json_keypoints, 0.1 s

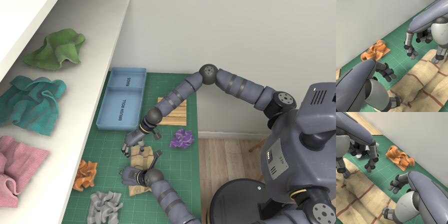R 696 -110 827, 2 21 -98, 92 37 10, 40, tips 15 19 124, 24 74 125, 6 75 125, -10 41 66, -21 40 60. L 685 4 826, 5 -23 -97, -97 24 -10, 40, tips 15 -19 124, 24 -74 125, 6 -75 125, -10 -40 66, -22 -39 60. Base. Camera 513 447 1840, 3 -63 -78, -100 -4 0
{"right": {"points": [692.6, -135.2, 944.0, 667.7, -120.7, 823.7, 723.4, -98.4, 830.0], "thumb": [14.7, 19.3, 124.2], "index": [23.9, 74.5, 125.5], "middle": [5.9, 74.8, 125.1], "ring": [-9.5, 40.6, 65.9], "little": [-20.9, 39.5, 59.5]}, "left": {"points": [678.7, 31.2, 942.8, 655.8, 11.3, 822.9, 713.5, -3.0, 829.2], "thumb": [14.7, -19.4, 124.3], "index": [23.7, -73.9, 125.4], "middle": [6.4, -74.6, 125.5], "ring": [-10.1, -39.9, 66.2], "little": [-21.7, -39.4, 59.9]}, "base": [0.0, 0.0, 0.000]}

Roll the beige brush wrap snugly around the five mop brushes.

{"right": {"points": [695.5, -135.0, 940.3, 670.9, -120.5, 820.0, 726.4, -98.3, 826.3], "thumb": [14.6, 19.2, 124.2], "index": [23.8, 73.8, 125.5], "middle": [5.9, 74.7, 125.0], "little": [-21.5, 39.6, 58.7]}, "left": {"points": [681.7, 32.1, 939.1, 659.1, 12.2, 819.2, 716.6, -2.0, 825.4], "thumb": [14.8, -19.4, 124.3], "index": [23.7, -74.4, 125.3], "ring": [-10.1, -39.8, 66.1], "little": [-21.5, -39.4, 60.0]}}
